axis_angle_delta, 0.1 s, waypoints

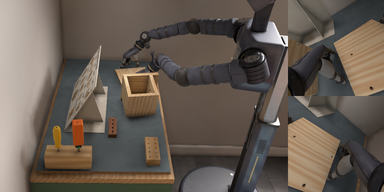R 693 -337 30, -6 13 -99, 90 43 0, 72, tips 15 -12 123, 15 105 124, 6 44 75, -10 40 66, -21 39 60. L 600 -141 28, 6 -12 -99, -90 -43 0, 70, tips 15 12 123, 16 -101 125, 6 -43 75, -10 -40 66, -21 -39 60. Base. Camera 394 1552 1093, 8 -83 -55, -99 -15 8

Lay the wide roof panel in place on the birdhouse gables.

right position: -0.8 1.6 -0.1; rotation: 0.68 0.25 0.69 0.1; gripper: 7.2; thumb: 0.0 0.0 0.0; index: 0.1 0.1 0.0; middle: 0.0 0.0 0.1; ring: 0.0 0.0 0.0; little: 0.0 0.0 0.1
left position: 0.0 0.0 0.0; gripper: 7.0; thumb: 0.0 0.0 0.0; index: 0.0 -0.4 -0.1; middle: 0.0 0.0 0.0; ring: 0.0 0.1 0.0; little: 0.0 0.0 0.1
base: 0.0 0.0 0.0
